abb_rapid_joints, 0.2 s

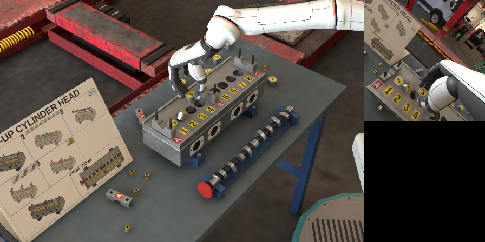R joints 4 23 78 -32 61 15, 743 -69 195, -11 5 -99, 87 -47 -12, 26, tips 21 41 177, 34 88 178, 9 90 178, -15 61 80, -32 59 72. Torso joints 416. Base. Camera 690 1104 1178, 5 -73 -68, -100 -7 0
MoveAbsJ [3.8,23.2,78.5,-32.0,60.7,14.9], vmax, fine, tool0;
g_MoveTo 26.2;
Set_thumb [21.1,41.4,176.6];
Set_index [33.8,88.1,177.8];
Set_middle [8.8,89.6,177.9];
Set_ring [-14.5,60.8,79.7];
Set_little [-31.6,59.3,72.3];
Set_torso [415.8];
Set_base [0.0,0.0,0.0];

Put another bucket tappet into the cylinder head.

MoveAbsJ [3.3,23.6,80.8,-31.6,57.8,17.2], vmax, fine, tool0;
g_MoveTo 11.7;
Set_thumb [22.9,56.9,172.9];
Set_index [32.5,80.4,175.2];
Set_middle [8.5,81.6,175.0];
Set_ring [-13.9,60.3,80.0];
Set_little [-30.6,59.3,72.7];
